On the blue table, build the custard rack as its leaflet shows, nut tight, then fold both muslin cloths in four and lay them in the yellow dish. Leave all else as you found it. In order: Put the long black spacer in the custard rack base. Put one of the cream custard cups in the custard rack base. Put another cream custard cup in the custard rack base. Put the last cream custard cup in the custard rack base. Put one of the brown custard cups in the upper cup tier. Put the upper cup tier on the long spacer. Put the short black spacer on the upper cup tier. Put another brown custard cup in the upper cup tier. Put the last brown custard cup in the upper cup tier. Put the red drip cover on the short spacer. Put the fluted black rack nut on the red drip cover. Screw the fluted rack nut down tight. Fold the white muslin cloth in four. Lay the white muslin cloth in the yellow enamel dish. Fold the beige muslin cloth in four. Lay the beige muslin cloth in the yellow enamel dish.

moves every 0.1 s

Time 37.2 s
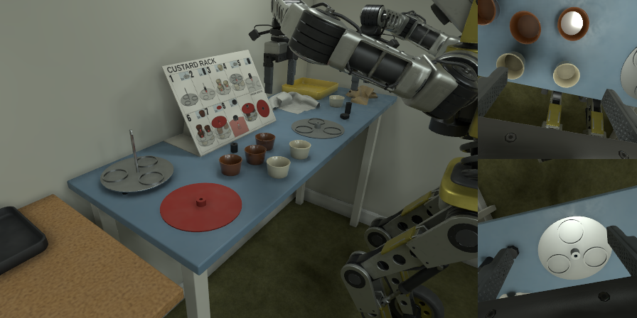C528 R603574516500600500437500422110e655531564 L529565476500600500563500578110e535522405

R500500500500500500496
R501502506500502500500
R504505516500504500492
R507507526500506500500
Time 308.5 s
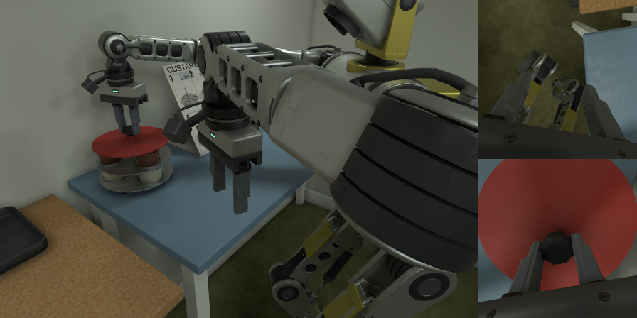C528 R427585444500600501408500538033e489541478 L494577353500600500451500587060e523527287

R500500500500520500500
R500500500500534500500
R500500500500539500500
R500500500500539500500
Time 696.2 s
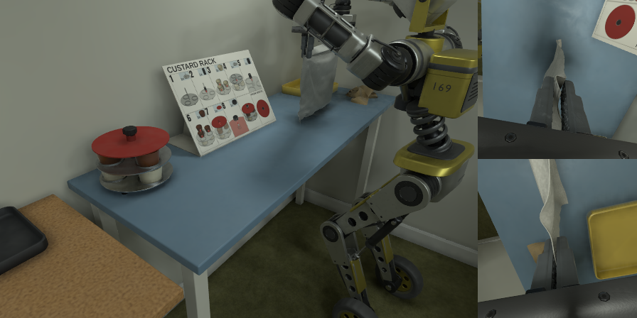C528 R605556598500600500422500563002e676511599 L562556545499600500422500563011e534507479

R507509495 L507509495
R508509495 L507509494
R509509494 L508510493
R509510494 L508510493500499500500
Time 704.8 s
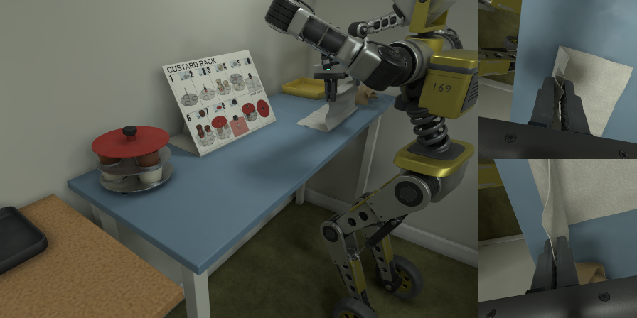C528 R626591581510599492423513563002e689523604 L584591527510599493423512562010e530516482

R509496492502500504500 L511496491502500504500
R509497493503500504500 L510497492503500503500
R507498495503500503500 L507498494503500503500
R504499497503499503500 L504499496502501503500
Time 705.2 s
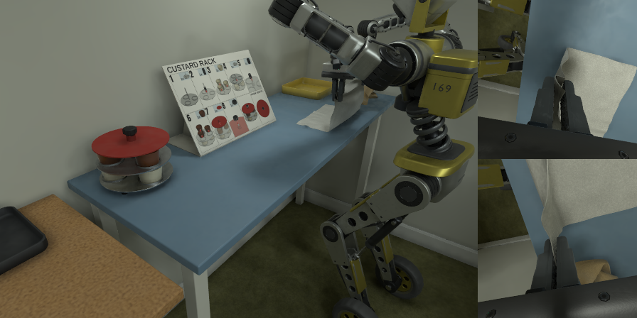C528 R630589578505600496423506563002e695523603 L588590524504600497422505562010e533512483

R501501500501500501500 L502501499
R499502502499500499500 L499502501499500499500
R496503504499500498500 L496503503
R494505504499500498500 L494505504498500498500
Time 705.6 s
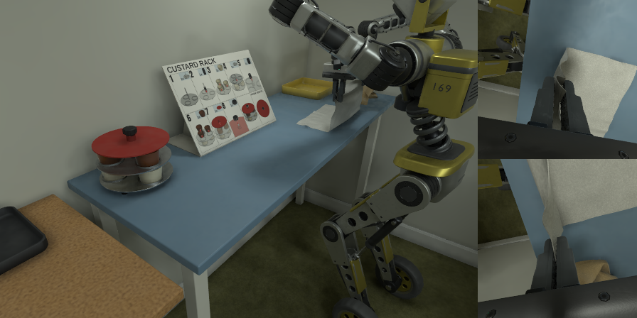C528 R629590579505600496423506563002e695523603 L588590524504600497422505563010e533512483

R493506506499500498500 L493505505498500498500
R492505507499500498500 L493505506499500498500
R492505507499500499500 L493505506499500499500
R491506507499500499500 L492506506498500499500
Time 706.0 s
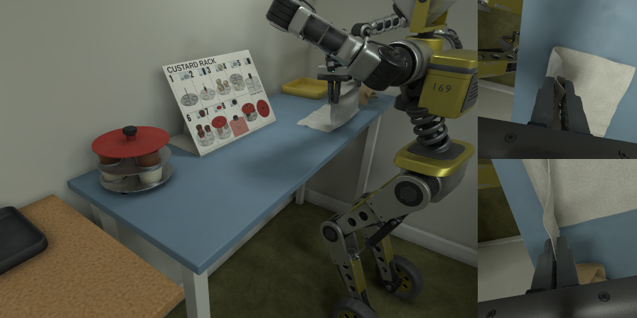C528 R626592581508600494423510563002e690524604 L585593526507600494423509563010e531515483

R491507507498500497500 L491507506498500497500
R490508508497500496500e484499502 L490508507497500496500
R489508509497500496500 L489509508497500496500
R489509509497500497500 L490509508497500496500
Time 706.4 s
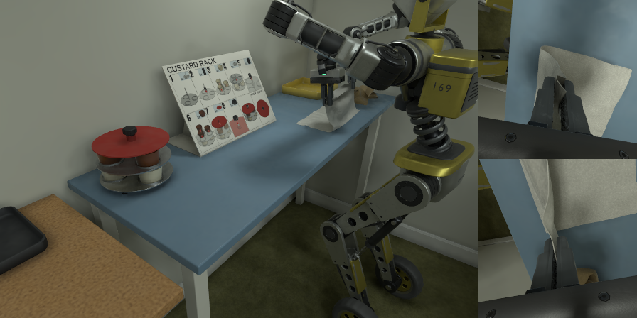C528 R622596585513599489424517562002e683524605 L581596530512599490423516562010e528520484

R490509508497500497500 L490508508497500496500
R490508508497500496500 L490508508497500497500
R490509508497500496500 L490509508497500497500
R490509508497500496500 L490510507497500496500
